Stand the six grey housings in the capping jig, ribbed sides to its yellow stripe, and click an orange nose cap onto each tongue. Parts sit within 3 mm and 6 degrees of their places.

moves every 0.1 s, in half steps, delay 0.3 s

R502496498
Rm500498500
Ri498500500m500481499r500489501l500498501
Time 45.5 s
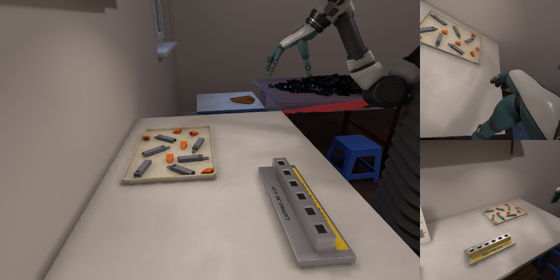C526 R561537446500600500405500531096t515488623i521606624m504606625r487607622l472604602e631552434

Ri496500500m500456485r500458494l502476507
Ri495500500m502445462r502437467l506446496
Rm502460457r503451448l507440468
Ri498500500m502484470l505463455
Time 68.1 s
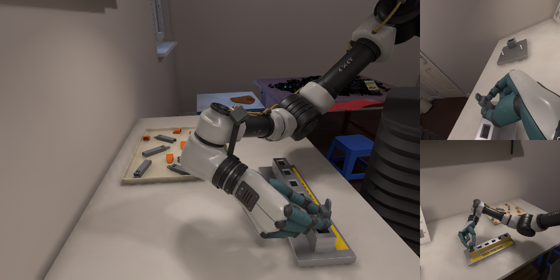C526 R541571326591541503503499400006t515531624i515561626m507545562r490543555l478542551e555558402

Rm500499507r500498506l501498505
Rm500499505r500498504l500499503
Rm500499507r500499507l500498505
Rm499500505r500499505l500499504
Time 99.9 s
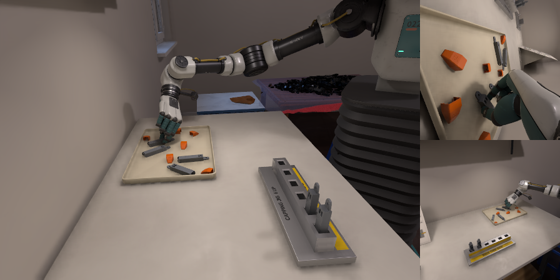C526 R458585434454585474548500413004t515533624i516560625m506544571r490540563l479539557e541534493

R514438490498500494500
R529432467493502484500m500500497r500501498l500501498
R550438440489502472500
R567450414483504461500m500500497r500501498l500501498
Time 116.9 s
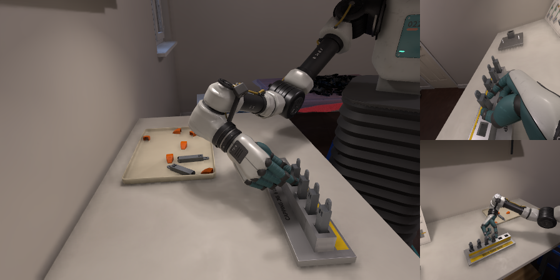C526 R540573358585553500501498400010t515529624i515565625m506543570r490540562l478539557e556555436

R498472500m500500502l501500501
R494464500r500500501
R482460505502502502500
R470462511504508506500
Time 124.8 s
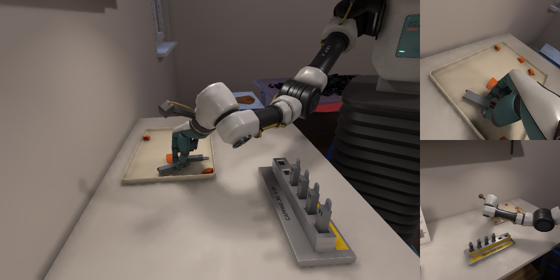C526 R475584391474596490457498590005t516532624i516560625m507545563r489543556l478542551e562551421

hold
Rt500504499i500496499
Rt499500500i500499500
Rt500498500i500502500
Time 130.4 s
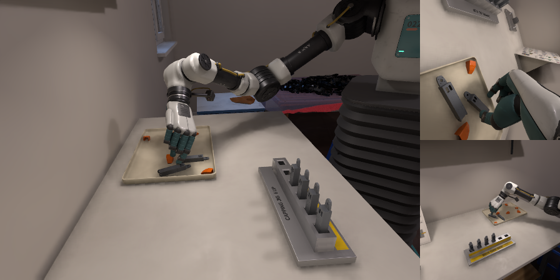C526 R475578391464592483544500410016t515525624i515569626m507543574r490540566l478539560e544549462

R502512500
R502506502
hold
R504498500
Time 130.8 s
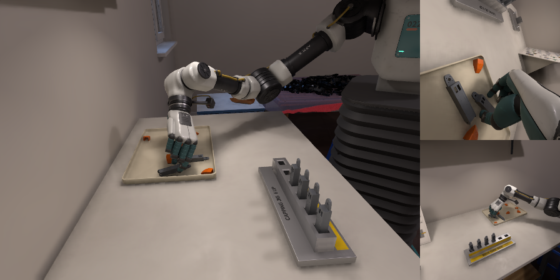C526 R475584391464592482545500410016t515525624i515569626m507543574r490540566l478539560e545551461

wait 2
Rt500505500i500495500
hold
Rt500505500i500494500
Rt500505500i501493500
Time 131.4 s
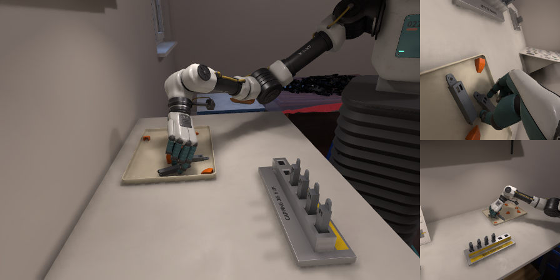C526 R475585391464592482544500410016t515525624i515568626m507543574r490540566l478539560e546551461

Ri501493500
Rt500505500i501493500
Rt500503499i501494498
Rt501511496i502487495m500500498r500500498l500501498
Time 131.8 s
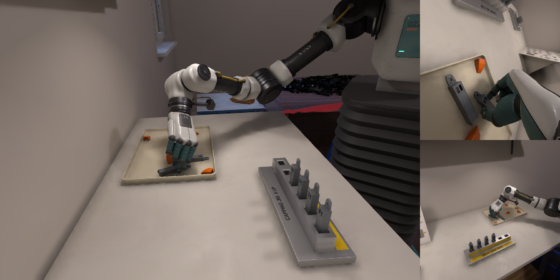C526 R475585391464592482545500410006t515531625i515562626m507543574r490540566l478539560e546551461

Rt501518493i503481492m500500497r500500497l501500497
Rt502521492i504480492m500500497r500500497l501501497
R502494502t502520493m500500497r500500497l501501497
R502490502m500500497r500500497
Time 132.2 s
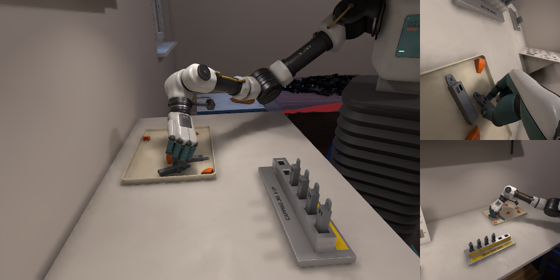C526 R475585391464592482545500410004t515532624i516559626m507543573r490540565l478539558e546551461

R502480502m500500497r500500497l500500498
R502466500t504516495i500483493m500500497r500500497l500500498
R508452496498502496500t504510497i498489496m500500497l500500498
R518442491496506488500t504508498i498491497m500500497r500501497l500501498
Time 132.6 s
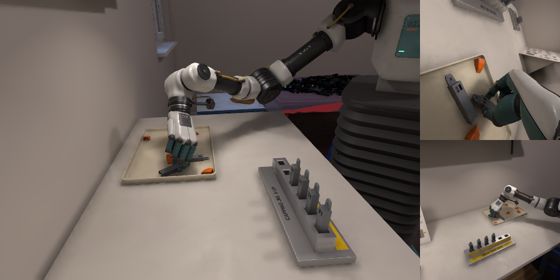C526 R475584391464592482544500410003t514533624i519559626m507544569r490540561l479540555e546551461

R537440479493514472500m500500497l500501498
R561448462490520450500m500501498
R582456447490524432500t500509497m500501498r500501499l500501499
R596460441492522422500
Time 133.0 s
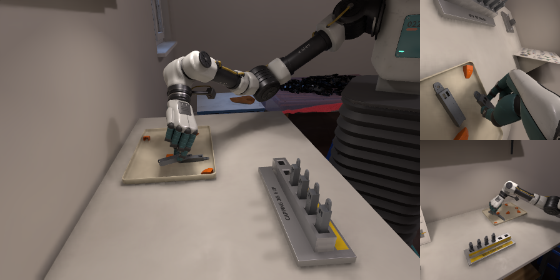C526 R477575390469593482542496409004t516532624i516559626m507544565r490540558l478541552e544549462

R604460443495516420500t501511497i502489497r500502499
R610458446501508418500t501513496i502487495
R613462456507502418500t501515495i502485494
R613468462515498419500t501517495i503483494r499501500
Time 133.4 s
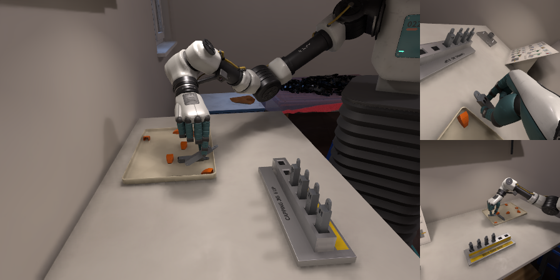C526 R493568381506597478523478405005t516532624i516559626m507545563r490541557l478542551e544548458

R607482471522494423500t501519493i503482493
R601498477528492425500t501517494i503484494
R586510485530492437500t501519494i503481493
R564514490524494451500t501516495i503483494
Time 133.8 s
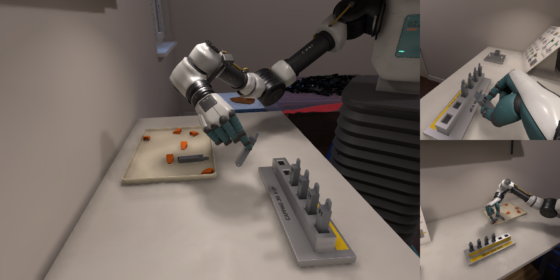C526 R520559371563576485504477403004t516533624i516559626m507545563r490543556l478542551e546549452

R542512495517496469500t501510497i502489496r500500499
R526510497511498482500t501508498i502491497
R514504500506500492500
R506500502502500496500
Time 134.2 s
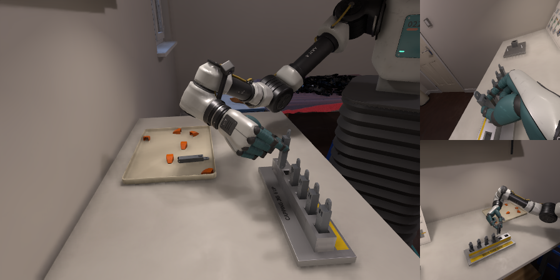C526 R536560368588548499503492400004t516533624i516559626m507545563r490543556l478542551e550554446

Ri501491497
R502496500
hold
hold
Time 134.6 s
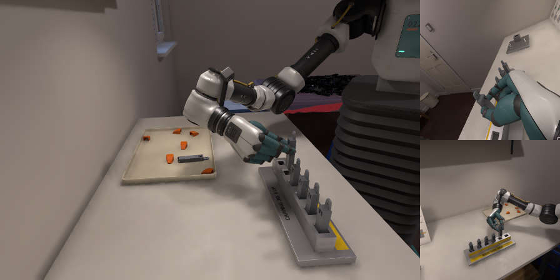C526 R539562368592540502503498400005t516532624i516560626m507545563r490543556l478542551e552555445

R502500500500500502500
R502502500
R502508500
R502510500
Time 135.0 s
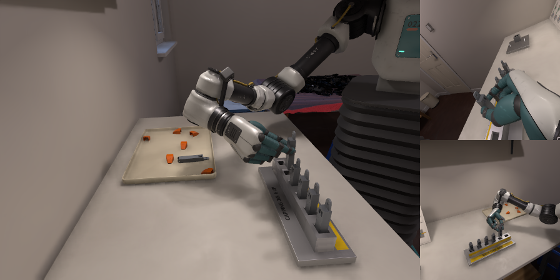C526 R539562368592540502503498400005t516532624i516559626m507545563r490543556l478542551e552555445

R502514500500500502500
R502514500
R504520500
R504526502
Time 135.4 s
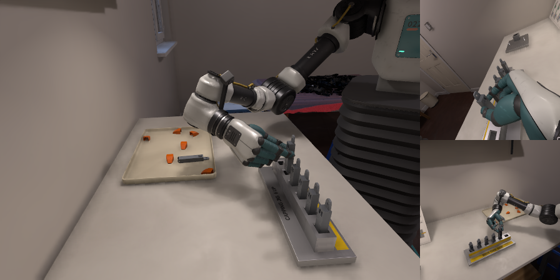C526 R539564368591540502503498400005t516532624i516559626m507545563r490543556l478542551e552555445

R502526502
R502520500
R502512500
R504506500
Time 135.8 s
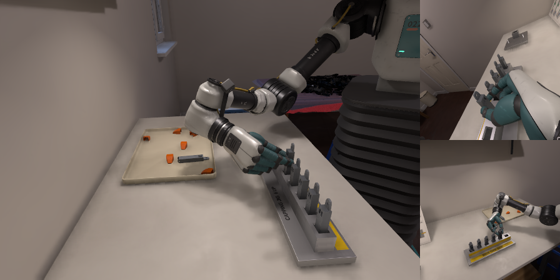C526 R539570368591541502504498400005t516532624i516559625m507545563r490543556l478542551e553556444

hold
hold
Rt500511497i501491497
Rt500513496i501489496
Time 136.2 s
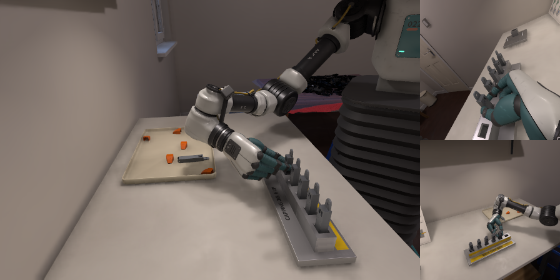C526 R539572368591541502504498400005t516532624i516559625m507545563r490543556l478542551e554556443

Rt501515495i502487495
Rt500508498i501493498
Rt500499500i501500500
Rt500497500i500502500
Rt500496500i500504500
Rt500497500
Rt500499500i499504500m500500501r500499501l500500501
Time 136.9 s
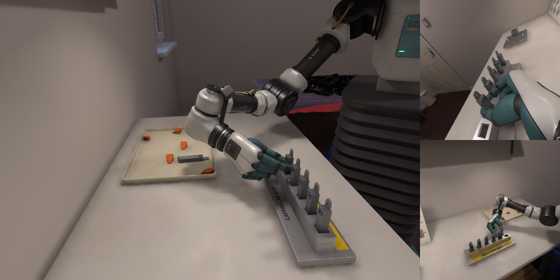C526 R539572368591541502504498400006t516531624i516560626m507545563r490543556l478542551e554556443

Rt499500500m500499505r500498504l501498503
Rm500499504l501497504
Rm500499507r500499506l500499503
Rr500499505l500500502
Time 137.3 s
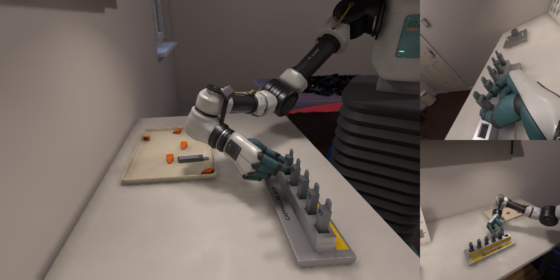C526 R539573368591541502504498400011t516528624i516564625m507545563r490543556l478542551e554556443

Rm500500503r500499504l500500502
Rm499500502r500500502
Rm499500502r500500502l500500502
Rt500497500i500503500m500500502r500500502
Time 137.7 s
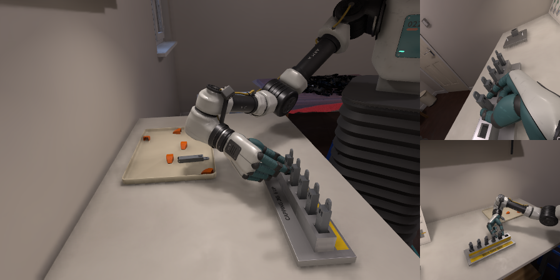C526 R539573368591541502504498400011t515528624i515566625m507543571r490540563l478540555e554556443

R502490500m500500502l501500502
R500484500m500501502
R496474500
R492466502l500500501
R482462507500502508500
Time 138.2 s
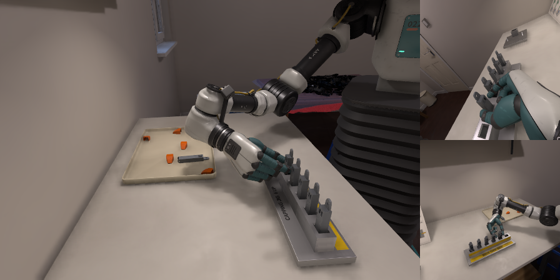C526 R539572368591541502503498400015t515525624i515568625m506543573r490540566l478540558e554556443

R472468511499506520500
R459486517497512534500
R449510526497516546500
R435522538498518560500
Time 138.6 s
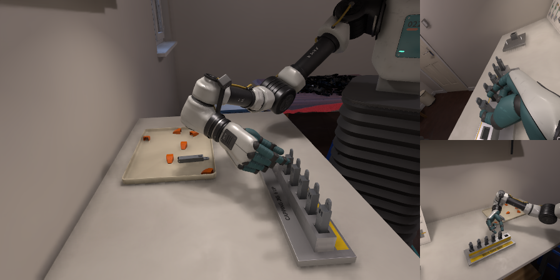C526 R537567368590543502503498400016t515525624i515569625m506544574r490540566l478540559e552554444

R426522548498516570500
R420516559498512578500
R418512567499508580500
R420512573503502580500
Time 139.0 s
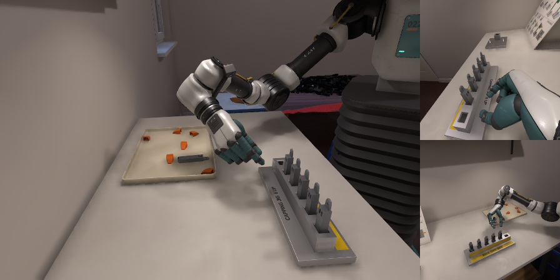C526 R522570374568573491493495400016t515525624i515569625m506544574r490540566l478540559e549554452

R422512579507496582500
R432510574509490580500
R440510568510484574500
R456508553510482562500
